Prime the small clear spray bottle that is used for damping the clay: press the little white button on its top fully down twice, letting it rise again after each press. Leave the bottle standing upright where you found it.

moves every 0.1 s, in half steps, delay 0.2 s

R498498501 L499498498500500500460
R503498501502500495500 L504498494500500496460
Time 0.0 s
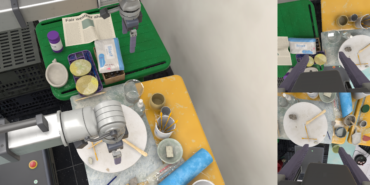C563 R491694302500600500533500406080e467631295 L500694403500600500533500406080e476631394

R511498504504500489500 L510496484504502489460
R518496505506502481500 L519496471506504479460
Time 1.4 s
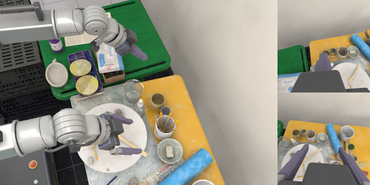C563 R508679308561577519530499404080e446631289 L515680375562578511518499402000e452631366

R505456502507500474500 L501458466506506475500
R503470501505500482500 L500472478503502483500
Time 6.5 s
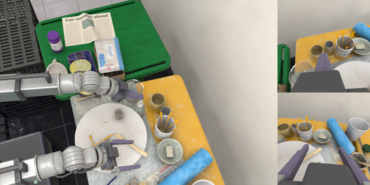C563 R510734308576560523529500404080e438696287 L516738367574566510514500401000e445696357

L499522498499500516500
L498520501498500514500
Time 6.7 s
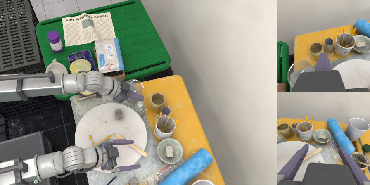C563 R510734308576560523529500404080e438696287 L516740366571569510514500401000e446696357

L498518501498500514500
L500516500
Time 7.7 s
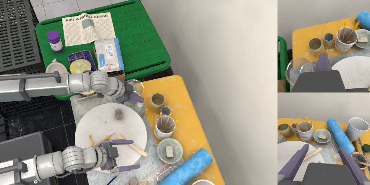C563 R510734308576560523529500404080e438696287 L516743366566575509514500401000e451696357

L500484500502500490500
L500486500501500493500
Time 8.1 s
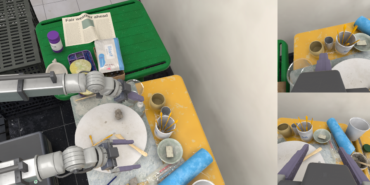C563 R510735308576560523529500404080e438697287 L516740366571570510514500401000e447697357

L500510500500500509500
L500516500499500512500
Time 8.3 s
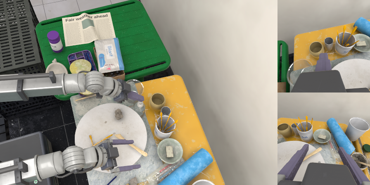C563 R510734308576560523529500404080e438696287 L516740366571570510514500401000e447696357

L500516500497500512500
L498516501497500512500
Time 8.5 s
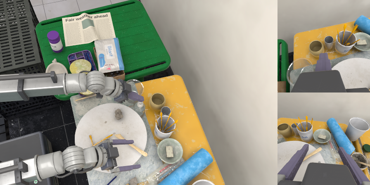C563 R510734308576560523529500404080e438696287 L516742366569572510514500401000e448696357

L500516500499500512500
hold
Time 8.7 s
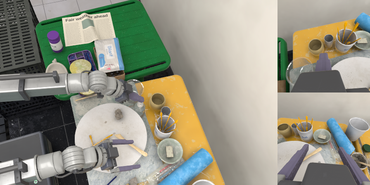C563 R510734308576560523529500404080e438696287 L516743366566575509514500401000e450696358

hold
hold
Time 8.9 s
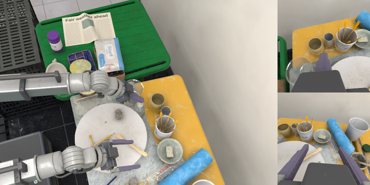C563 R510734308576560523529500404080e438696287 L516744366565576509514500401000e452696358

L498500501499500498500
L498492501501500493540
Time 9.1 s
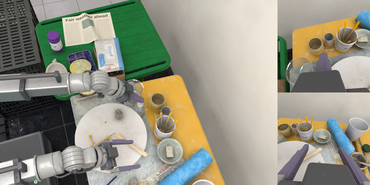C563 R510734308576560523529500404080e438696287 L516744366565576509514500401000e451696358

L497482499501500488540
L497478499502500486540
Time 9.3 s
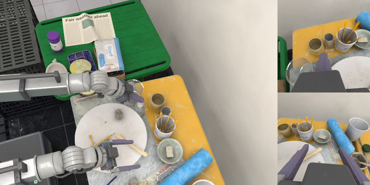C563 R510734308576560523529500404080e438696287 L516743366566575509514500401000e451696358

L498476501502500486540
L500472500502500486540
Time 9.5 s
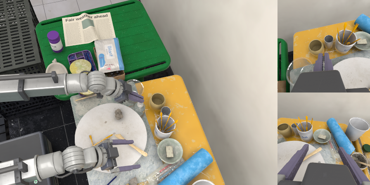C563 R510734308576560523529500404080e438696287 L516741366569572510514500401008e449696357

L498474501502500486540
L498476501501500488540
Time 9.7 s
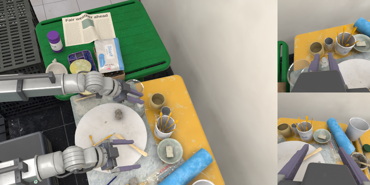C563 R510734308576560523529500404080e438696287 L516739366573567510514500401031e445696357

L498480501502500490540
L500484500500500491500
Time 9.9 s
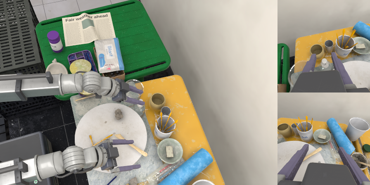C563 R510734308576560523529500404080e438696287 L516737366576565511514500401044e444696357

L499486498501500493500
L500488500
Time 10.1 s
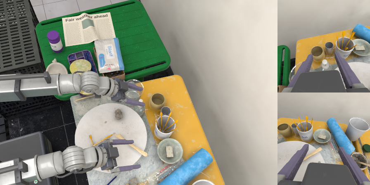C563 R510734308576560523529500404080e438696287 L516735366578562511514500401067e442696356

L500492500501500497500
hold
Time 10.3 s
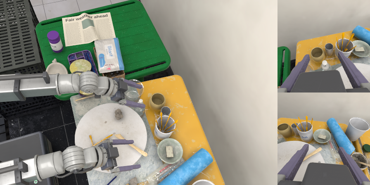C563 R510734308576560523529500404080e438696287 L516734366579560511514500401080e442696356

hold
hold
R500490500e500492500 L497490499e498492501
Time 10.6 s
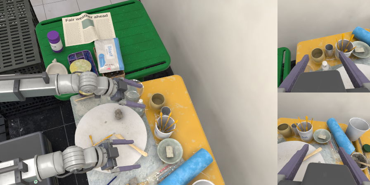C563 R510734308576560523529500404080e438696287 L516734366580560511514500401080e441696356

R500476500e500478500 L497476499e498478501
R499458498e499462498 L498458501e498462501
R497442499e496452497 L500442500e496452502
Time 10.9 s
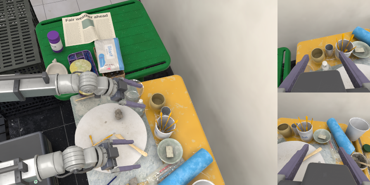C563 R510734308576560523529500404080e438696287 L516734366580560511514500401080e441696356

R498436501e495450498 L500434500e496450500
R498436501e495450498 L500434500e494450501
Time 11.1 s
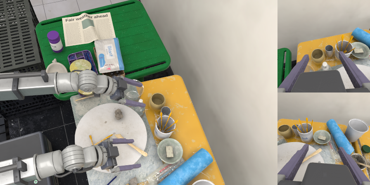C563 R510731308576560523529500404080e438693287 L516730366580560511514500401080e441693356

R500440500e497450499 L500438500e496450502
R500444500e500450500 L500444500e498450501
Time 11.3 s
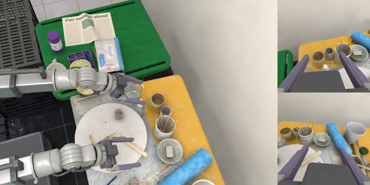C563 R510725308577560523529500404080e438688286 L516724366580559511514500401080e441688356

R500442500e500450500 L498444501e498450501
R500444500e500452500 L498444501e498452501
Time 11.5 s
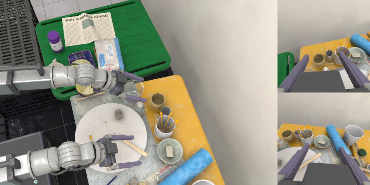C563 R510720308577559523529500404080e437682286 L516719366581558511514500401080e441682356

R500450500e503450501 L498450501e503450501
R500466500e505460502 L500466500e505460502
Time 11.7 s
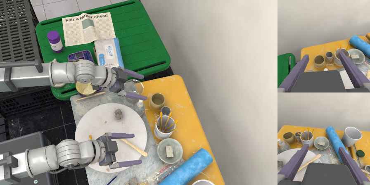C563 R510715308577559523529500404080e438678286 L516714366580558511514500401080e441678356

hold
hold
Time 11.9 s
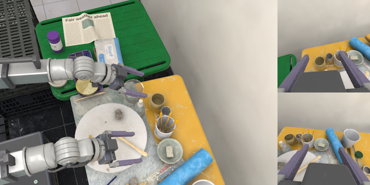C563 R510710308577560523529500404080e438673286 L516709366580559511514500401080e441673356

hold
hold
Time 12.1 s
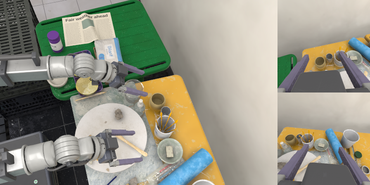C563 R510708308576560523529500404080e438670287 L516707366579560511514500401080e441670356

R498498501
hold
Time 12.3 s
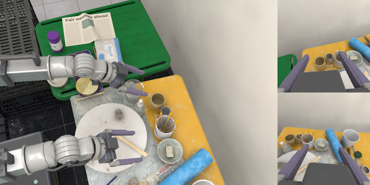C563 R510708308576560523529500404080e438670287 L516708366579560511514500401080e441670356

hold
hold
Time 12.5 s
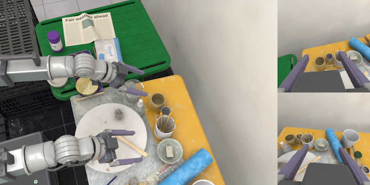C563 R510708308576560523529500404080e438670287 L516708366579560511514500401080e441670356

hold
hold
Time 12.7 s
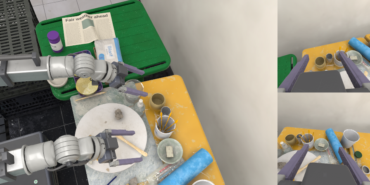C563 R510708308576560523529500404080e438670287 L516708366579560511514500401080e441670356

hold
hold
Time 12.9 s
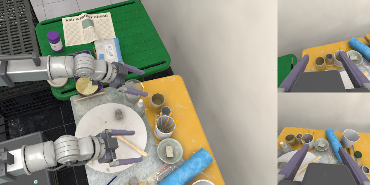C563 R510708308576560523529500404080e438670287 L516708366579560511514500401080e441670356

done
